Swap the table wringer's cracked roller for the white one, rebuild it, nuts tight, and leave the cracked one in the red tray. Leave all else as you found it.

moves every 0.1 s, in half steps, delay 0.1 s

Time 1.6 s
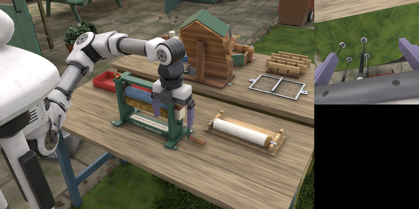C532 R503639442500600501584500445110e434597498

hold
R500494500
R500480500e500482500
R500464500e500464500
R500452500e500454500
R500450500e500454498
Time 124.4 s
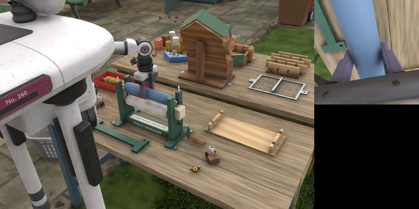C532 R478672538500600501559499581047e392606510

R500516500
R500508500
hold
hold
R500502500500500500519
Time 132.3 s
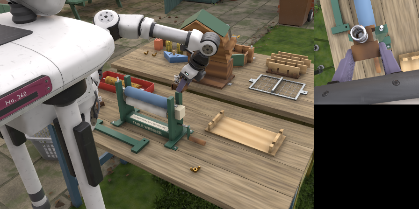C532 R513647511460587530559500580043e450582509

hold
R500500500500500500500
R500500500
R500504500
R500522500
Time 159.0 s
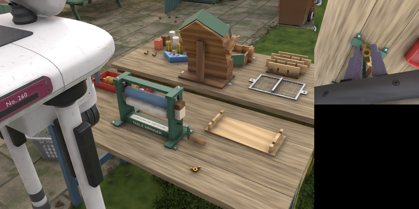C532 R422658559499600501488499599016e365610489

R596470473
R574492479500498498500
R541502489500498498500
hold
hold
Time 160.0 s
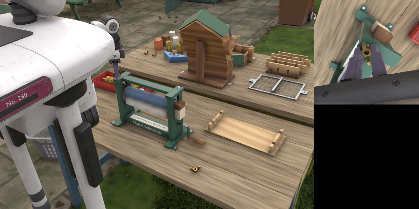C532 R444651553500600501484499599016e374604497

R500506500502548500500
R500502500500592500500
R500502500500612500500
R500502500500616500500
R500502500500618500500
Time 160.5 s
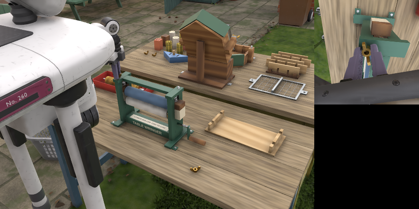C532 R444653552500600501539499592016e373608497

R500502500500618500500
R500502500500618500500e502500502
R500502500500618500500e498492498
R500502500502618500500
R500502500500608500500
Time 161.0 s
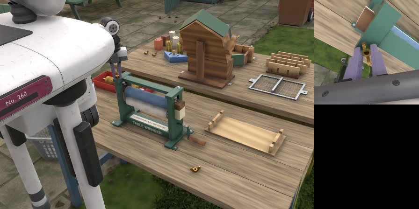C532 R444653552500600500600500507016e373609498

R500502500500568500500
R500502500500526500500
hold
hold
R500502500500500500512
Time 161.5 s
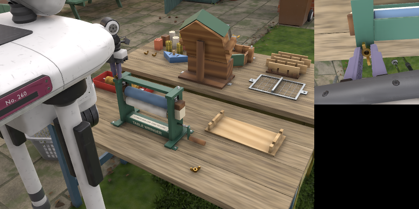C532 R444653552500600500590500456016e373611498

hold
hold
hold
R500496500
R500482500
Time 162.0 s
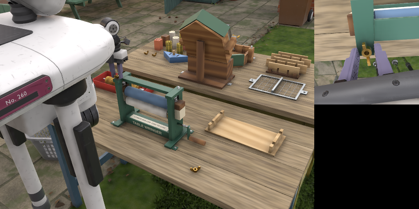C532 R444653552500600500590500456028e373611498

R500468502
R494470504
R486480505
R477492506
R475498508
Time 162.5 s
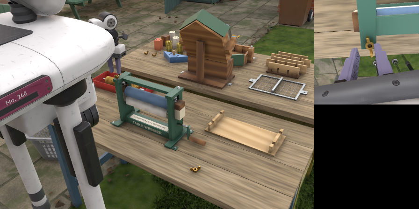C532 R442647553500600500590500456028e373608498

R483500507
hold
hold
R500500500500498502472
hold
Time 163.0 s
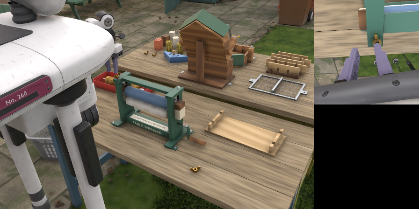C532 R439647554500600500590500456028e372608497

R500500500500500500500
hold
hold
hold
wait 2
R500510500
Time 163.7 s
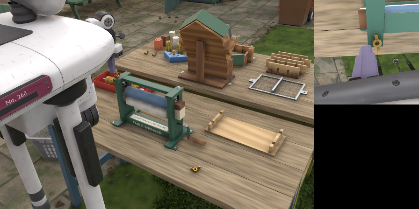C532 R439647554499600500590501457000e372608497

R502520502500498500500
R507516515500484500500
R516506525500470500500
R535502518500464500500
R550500501500462500500
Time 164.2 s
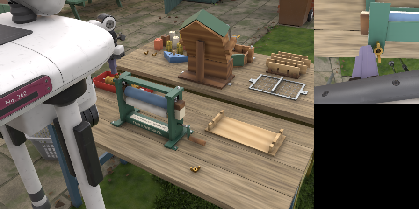C532 R440650557500600500594500467000e374609499

R546500477502462500500
R531500456502462500500
R504500448500462500500
R477500450498462498500
R456500473500462498500
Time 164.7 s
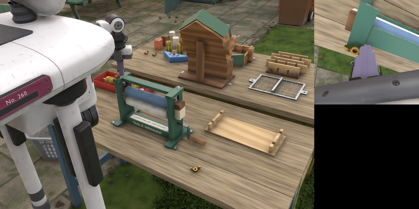C532 R449650551499600501600501502000e376607500

R446500498500462500500
R454500525498462500500
R471500544498462500500
R500500552500462500500
R525500548502462500500
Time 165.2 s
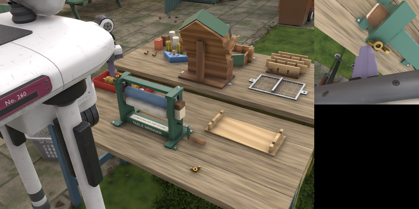C532 R438650552500600500593500537000e370606494

R544500525502462502500
R554500502500462502500
R546502475500462500500
R527502454500462498500
R500500446500462498500
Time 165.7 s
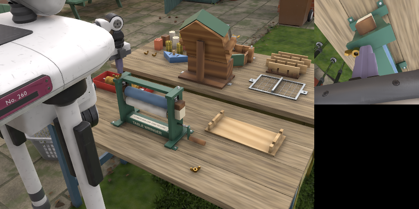C532 R448650556499600500574501567000e378604500

R471500454500462500500
R453500477500462500500
R446500502500462500500
R456500529498462500500
R473500548498462500500
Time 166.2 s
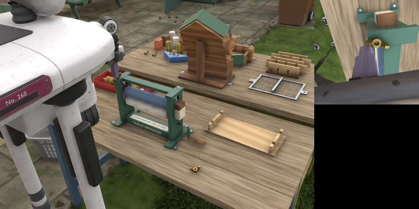C532 R442650548500600501546499589000e370602493

R505500550500462500500
R529500544502462500500
R549502521502462500500
R552502496500462500500
R542500469500462500500
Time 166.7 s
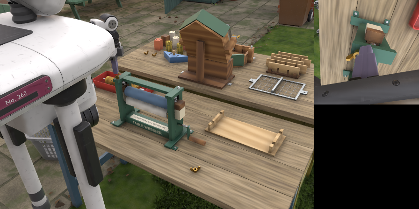C532 R443650558500600501511500599000e376600498

R523500452500462500500
R493500449500462500500
R469500456500464500500
R451500481500462500500
R445500506498462500500
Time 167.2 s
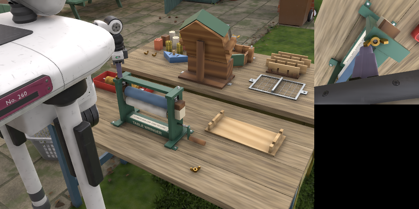C532 R447651548499600501476499597000e374597494

R458500533498462500500
R481500549500462500500
R509502551500462500500
R533502540500462500500
R549500517502462500500
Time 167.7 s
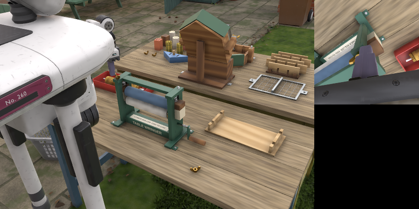C532 R439650555500600500444500583000e373596494

R555500492502462500500
R538500467500462500500
R519500451500462500500
R489500451500462500500
R469500462500466500500e462512471
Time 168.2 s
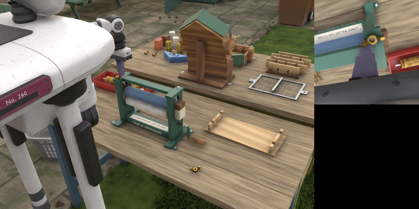C532 R449651552499600501418499557000e378592496

R473500478500478500500e469526484
R488500493
R498500500
R500500500498500500500
hold
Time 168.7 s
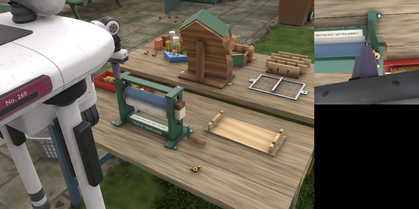C532 R445651547499600501410499543000e373594492

hold
R500490500500500500530
R498482502
R497486512500496500500
R496494522500494500500
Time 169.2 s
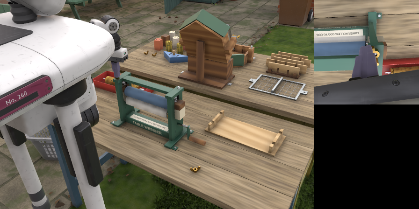C532 R445649547499600501410499543003e373594492

R496500526500492500500
R496502524500492500500
R499512514
R502522504
R500526502
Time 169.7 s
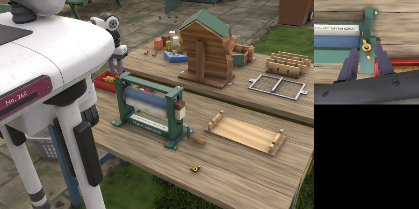C532 R444649552500600500407499537030e375594494

R500524500
R500516500
hold
hold
R500498500500500500470
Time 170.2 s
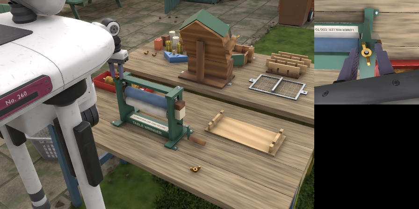C532 R444654553499600500407499537030e375596495

hold
hold
hold
hold
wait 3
R500500500500534500500
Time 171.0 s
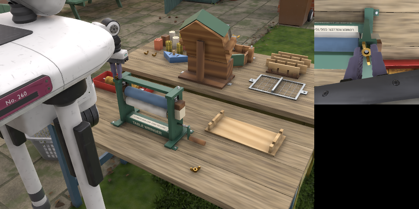C532 R444654553499600500407499537016e375596495

R500500500500570500500
R500500500500586500500
R500500500500586500500
R500500500500586500500
R500500500500586500500
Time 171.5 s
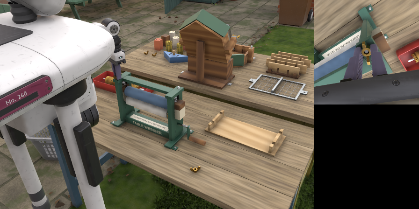C532 R444654553499600500449499586016e374600496

R500500500500586500500
R500500500500586500500
R500500502500586500500
R498500502500586500500
R500500502500586498500
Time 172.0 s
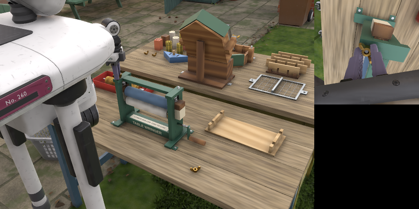C532 R444654552499600500526500597015e374604497

R500500502500586500500
R500500502502588500500
R500500502502586500500
R500500500500482500500
hold
